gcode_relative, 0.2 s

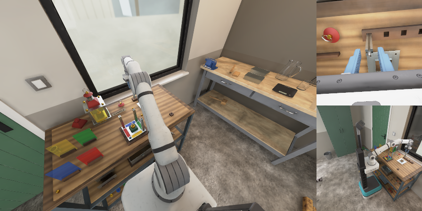R 776 -137 177, 0 0 -100, 6 -100 0, 34. Base. Camera -8 105 707, 60 -39 -70, -55 -83 0

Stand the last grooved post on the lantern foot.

G91 G1 X0.4 Y-0.1 Z-13.5 A0.0 B0.0 C0.2 S34.3
